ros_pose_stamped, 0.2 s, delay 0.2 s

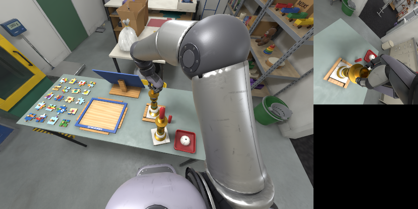R 488 -26 261, 15 23 -96, -49 -82 -28, 17, tips 13 19 104, 13 59 105, 5 38 52, -9 37 47. Base. Head -5 57. Camera 121 -7 680, 55 -5 -84, -9 -100 0
pose: {position: {x: 0.4882, y: -0.0257, z: 0.2605}, orientation: {x: -0.954, y: 0.264, z: -0.040, w: 0.133}}
gripper: {position: 0.0165}
thumb: {thumb_x: 0.0133, thumb_y: 0.0191, thumb_z: 0.1041}
index: {index_x: 0.0129, index_y: 0.0588, index_z: 0.1053}
middle: {middle_x: 0.0054, middle_y: 0.0376, middle_z: 0.0524}
ring: {ring_x: -0.0091, ring_y: 0.0365, ring_z: 0.0471}
base: {forward: 0.0000, left: 0.0000, turn_left: 0.000}
head: {pan: -0.091, tilt: 0.988}

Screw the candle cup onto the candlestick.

pose: {position: {x: 0.4883, y: -0.0250, z: 0.2609}, orientation: {x: -0.933, y: 0.333, z: -0.045, w: 0.130}}
gripper: {position: 0.0013}
thumb: {thumb_x: 0.0151, thumb_y: 0.0330, thumb_z: 0.1005}
index: {index_x: 0.0148, index_y: 0.0448, index_z: 0.1018}
middle: {middle_x: 0.0054, middle_y: 0.0376, middle_z: 0.0523}
ring: {ring_x: -0.0091, ring_y: 0.0366, ring_z: 0.0472}
base: {forward: -0.0001, left: 0.0000, turn_left: 0.000}
head: {pan: -0.089, tilt: 0.985}
